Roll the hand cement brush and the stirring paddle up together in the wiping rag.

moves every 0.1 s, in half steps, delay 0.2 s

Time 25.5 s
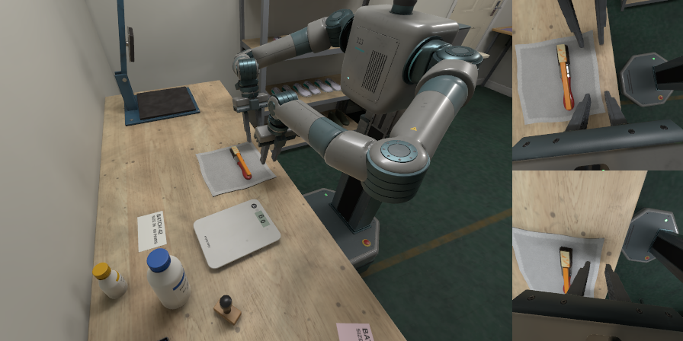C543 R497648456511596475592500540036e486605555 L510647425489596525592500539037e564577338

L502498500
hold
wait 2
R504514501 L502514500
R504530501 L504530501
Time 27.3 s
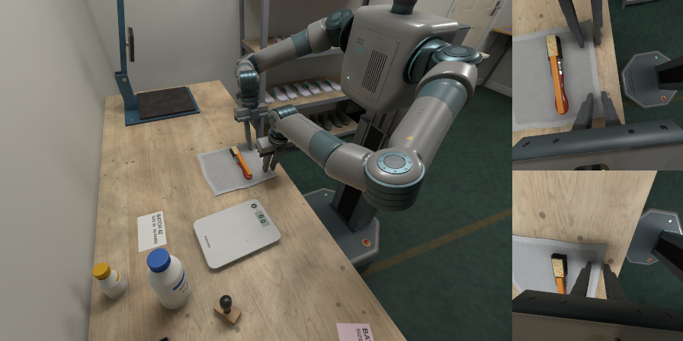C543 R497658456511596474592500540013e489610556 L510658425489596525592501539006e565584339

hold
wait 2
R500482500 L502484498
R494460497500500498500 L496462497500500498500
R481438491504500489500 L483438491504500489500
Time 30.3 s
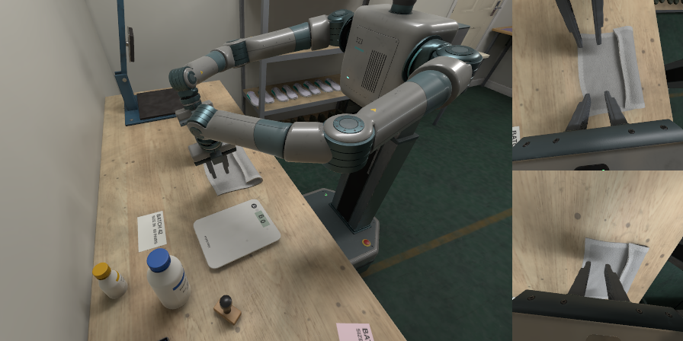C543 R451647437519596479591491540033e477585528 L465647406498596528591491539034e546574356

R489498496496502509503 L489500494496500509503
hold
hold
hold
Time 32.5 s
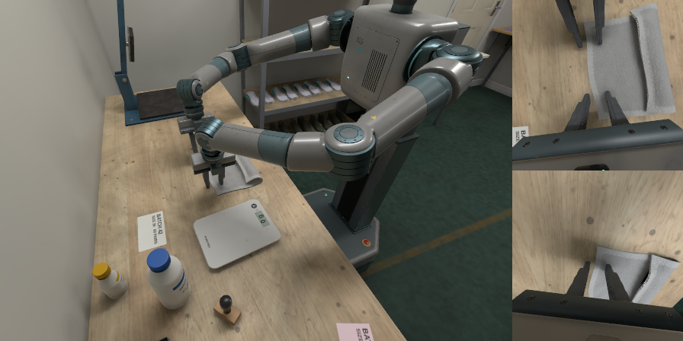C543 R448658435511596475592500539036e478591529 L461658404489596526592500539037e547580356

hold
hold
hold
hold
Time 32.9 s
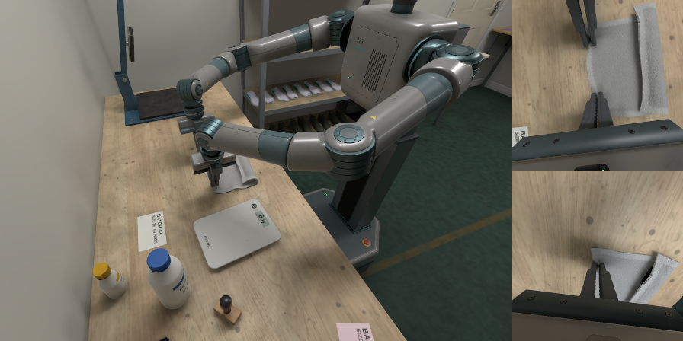C543 R448658435511596475592500539003e478591529 L461658404489596526592500539004e547580356

hold
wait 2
R504482503 L506484501
R508460503 L510462502
R517428507499500504500 L519430506498500502500
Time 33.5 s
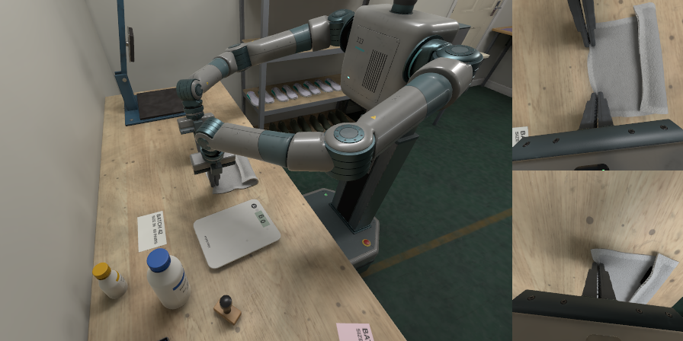C543 R448658435511596475592500539003e478591529 L461658404490596526592499539004e547580356

R528404513497500506500 L530404512497500506500
R547396521496498509500 L547396521496500509500
R562402528494498511500 L564404526496500513500
R577418532494500513500 L577420532493500515500
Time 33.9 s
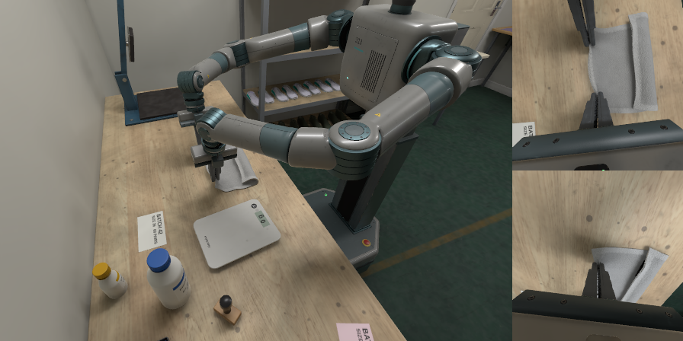C543 R450649436509596474592501539003e477587532 L463649405488596525592501539004e549575352

R587436538493500515500 L587436536493500515500e543454455
R596456542493500517500 L596454542493502515500e544466457
R600472545492500519500e508496544 L602472543493502517500e541478463
R602496545490500521500e514510559 L604494543490500521500
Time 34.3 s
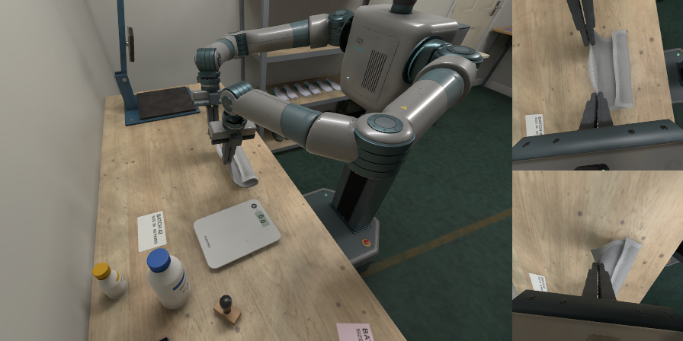C543 R464633442500595470591512539003e477581547 L477633411478595520591512540004e558564342

R600518543489500525500e518530558 L602518543489500525500
R592544539487498528500e523546553 L590542539489500528500
R581562533486498530500 L579564535486500530500
R562580526486500530500 L562582528486500530500
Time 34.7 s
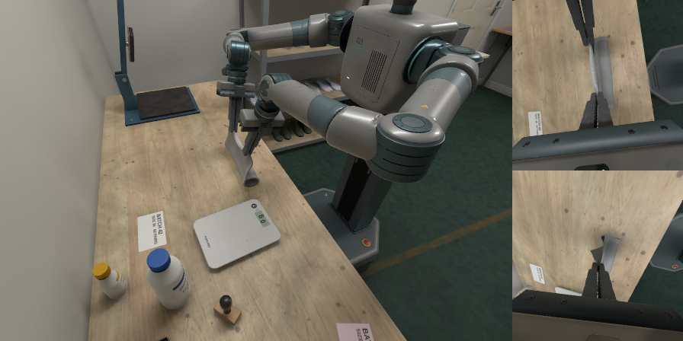C543 R480633449487593465589526538003e480584557 L494633418466593515589526538003e564565337

R543590518487500528500 L543590520488500530500
R523584510489500525500 L521584510489502525500
R506570503493500517517 L506568503492500519517
R498542498496500511500 L498542500
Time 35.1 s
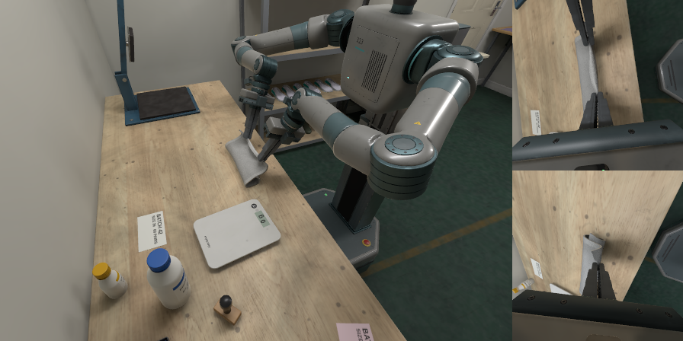C543 R490646453472586458583544535003e485597563 L504647422450586508582544536003e565580338

hold
hold
R502500500
hold
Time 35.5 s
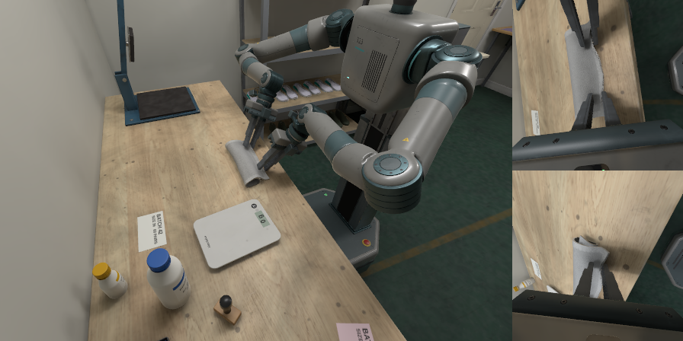C543 R490654453467583456580550534020e488602564 L503654422445583506580550534020e566585338

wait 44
R504496501 L504496501
R509482504501500496500 L509482504503500496500
R515466505504500491515 L515468505504500491515
R508454503510500479500 L510456502508500479500
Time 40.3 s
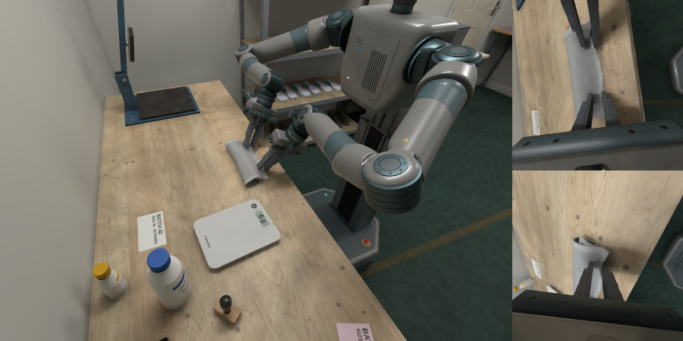C543 R490654453467583456580550534020e487602564 L504654422445583506580550534020e566585338

R494452497514500470523e471436479 L497452495512500470538e492426490
R474460489517500460500 L476458487517500460500
R460468483518500457520 L461468481520500457520
R453474481518500455500 L453476477520500455500
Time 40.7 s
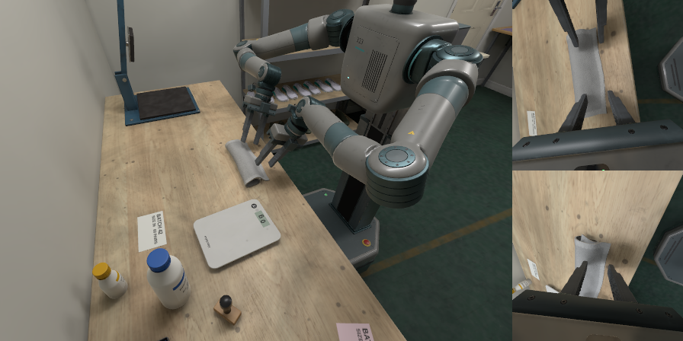C543 R490647454477589461585538536059e483593561 L504647422456589510585538536058e565575337

R453476481518500457510 L453476479520500459511
R460480483515500464500 L460478483517500464500
R472482487511500474500 L472482489513500474500
R485488491507500485500 L485488493509500483500
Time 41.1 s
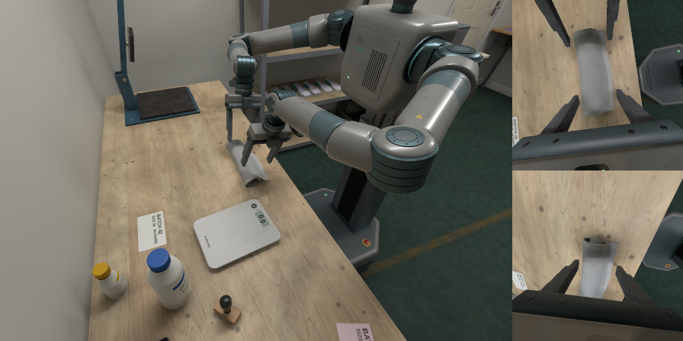C543 R482643450502596471591510539089e480586554 L496643418480596521591511539090e562568339

hold
hold
R502498500500500500500
hold
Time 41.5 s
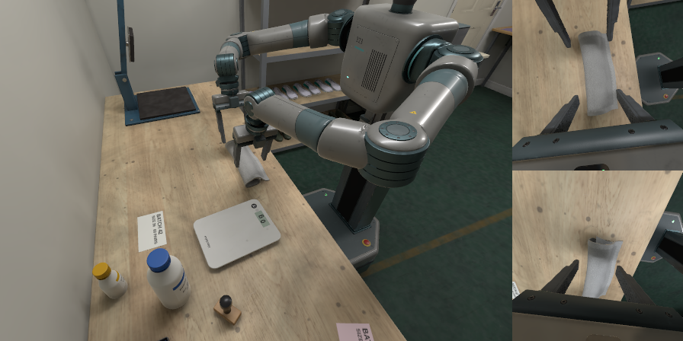C543 R479641449511596475592500539089e479585550 L493642417490596526592499539090e560568340

hold
R502514500 L500516500
R504530501 L498532498
R504548503 L498548498
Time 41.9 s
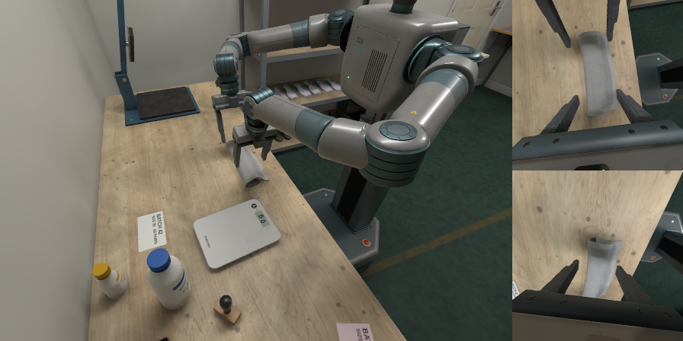C543 R479641449511596475592500539089e479585550 L493642417489596526592500539090e560568340

R502556500 L498554498
R502552500 L502552500
R502540500 L502540500e497520506
R504524501 L504524501
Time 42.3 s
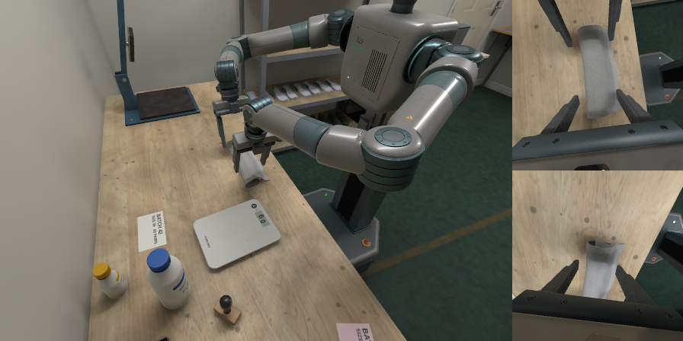C543 R479650449511596475592500539089e480590550 L492650417490596526592499540090e560574341

hold
hold
R502498500500500500460 L502498500500500502460
R502498500500500500460 L502498500500500500460
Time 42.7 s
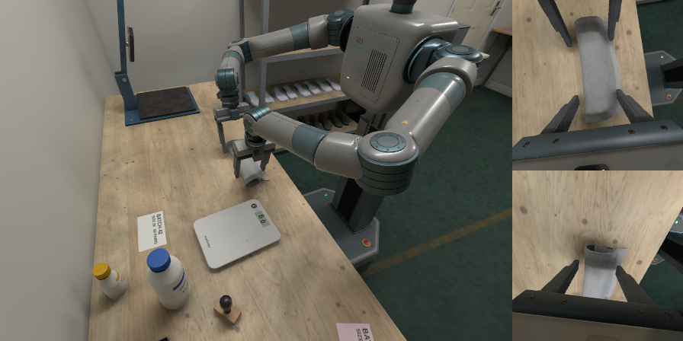C543 R479654449511596475592500539089e480592551 L493654417489596526592499539090e560575341

R502498500500500500466 L502498500500500500465
hold
R502498500500500500497
hold
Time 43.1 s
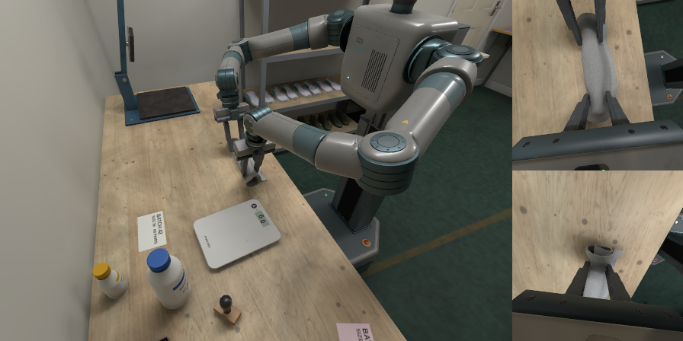C543 R479654449511596475592500539039e480592551 L492654417489596526592500539038e560575341

hold
hold
hold
R502498500500500500495 L502500500500500500495
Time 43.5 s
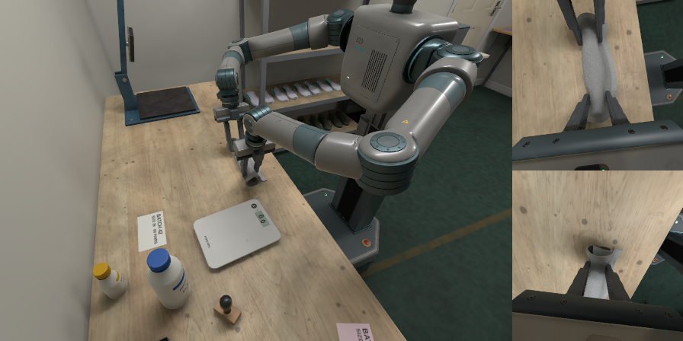C543 R479654449511596475592500539036e480592551 L492654417489596526592500539038e560575341

hold
R502500500500500500495 L502500500500500500495
hold
R500500500500500500495 L502500500500500500495
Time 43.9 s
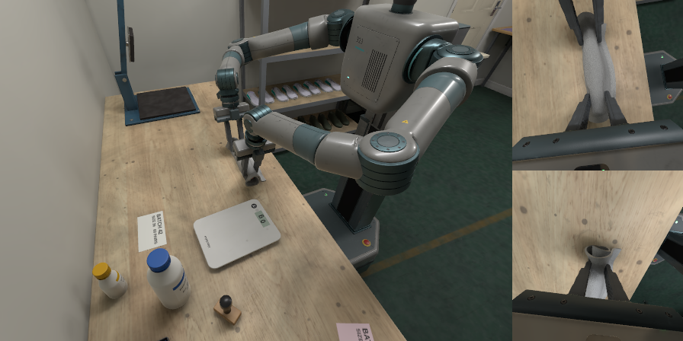C543 R479654449511596475592500540030e480592551 L493654417489596526592500539030e560575341

hold
R500500500500500500495 L500500500500500500495
hold
hold
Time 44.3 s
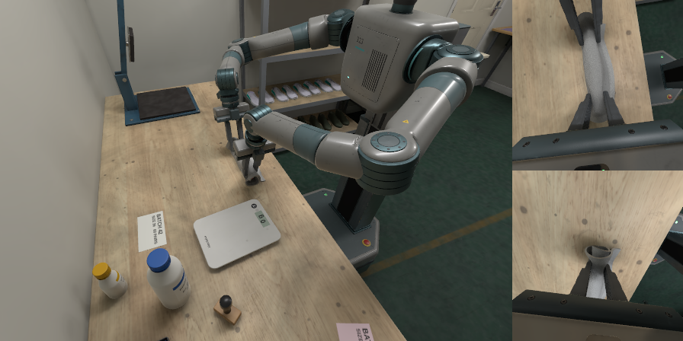C543 R479654449511596475592500540029e480592550 L493654417489596526592500539027e560575341

hold
R498494500499500506500 L498496500497500506495
R492486497496500511500 L492488497494500511500
R487476494492500519500 L485476493491500519500
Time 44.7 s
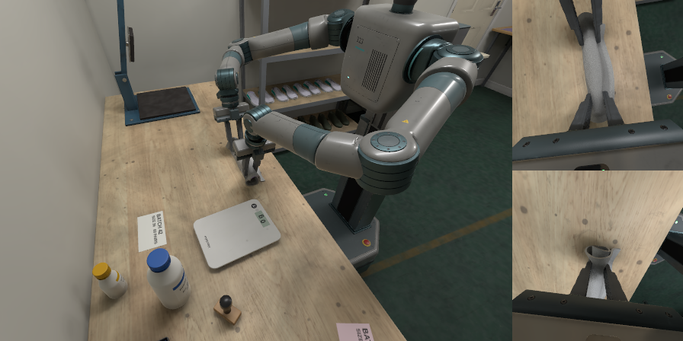C543 R479654449511596475592500540029e480591551 L492654417489596525592500539025e560574341

R481466491489500525500 L481468492489500525500
R479460490487500528500 L479460490489500528495
R479458490487500528500 L479458490488500530500
R483464491487500524500 L481462492489500526500
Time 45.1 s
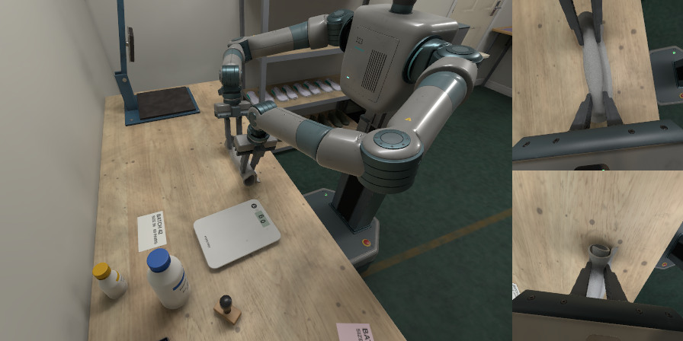C543 R476649448498595470591514539029e480590553 L489649415477595520591514539024e561572340

R487472494490500521500 L487474494492500521500
R494488497493500515500 L494490497493500517500
R502504500496500513500 L502506500494500513500
R513522504496500513500 L513522504493500515500
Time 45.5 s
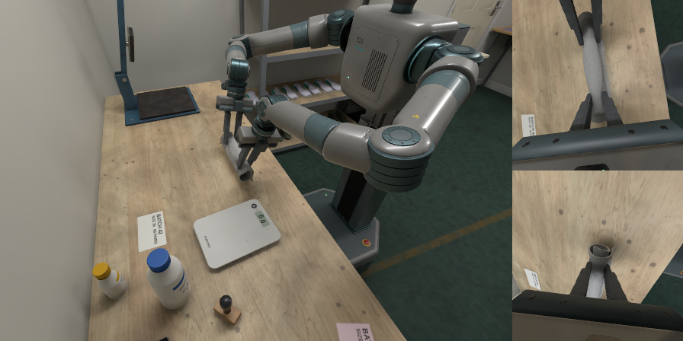C543 R473644447487592464588527538029e481589555 L486645414465593515589527538024e562570339

R523530508493500515500 L523530508493500515500
R536530515e513524521 L536530515496500513500e509528498
R547526521e512522523 L545526520
R547520521e509516516 L547520521
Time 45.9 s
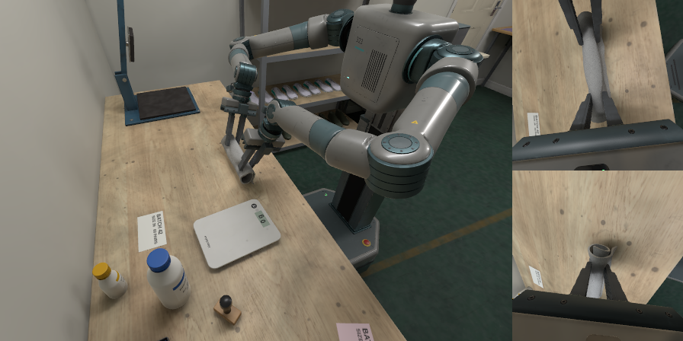C543 R475648447479590461586536537029e482592557 L488648415458590512586536536024e564573338

R540518517e508516510 L540516517
R525510511e503506505 L525508511
hold
hold
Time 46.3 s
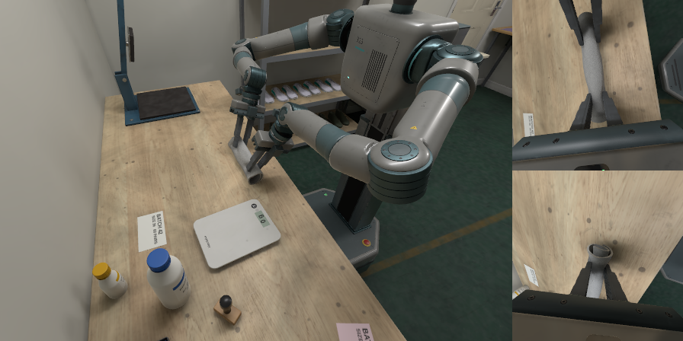C543 R482652450478589460585537537029e484595560 L495652418456589511585538536024e565576337

hold
hold
hold
hold
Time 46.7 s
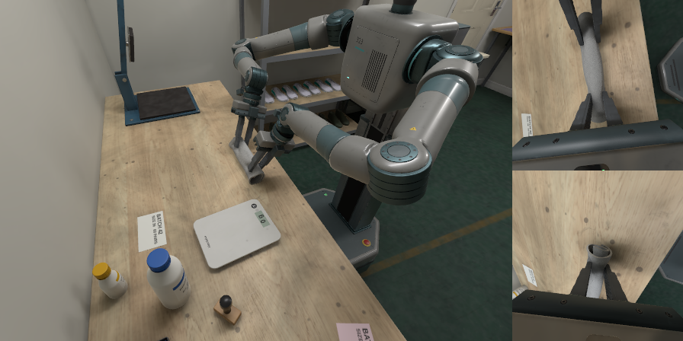C543 R483652451478589460585537537029e484595561 L496652418456589511585538536024e565577337

R502500500
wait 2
R508494503500500500534 L508494503500500500538
R513488504500500500540 L513488504500500500540
R517482507500500500529 L517482507500500500533
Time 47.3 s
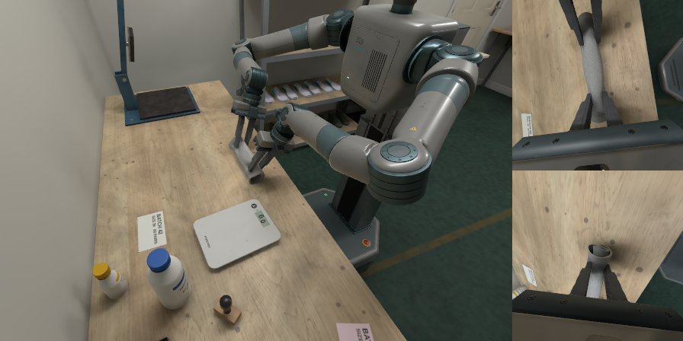C543 R483652451478589460585537537046e484595561 L496652418456589511585537536041e565577337

R517478507500500500511 L517478507500500498516
R517470507503500494500 L517470507503500494500
R517458507506500487509 L517458505504500487509
R514436515510500479500 L521438498508500479500
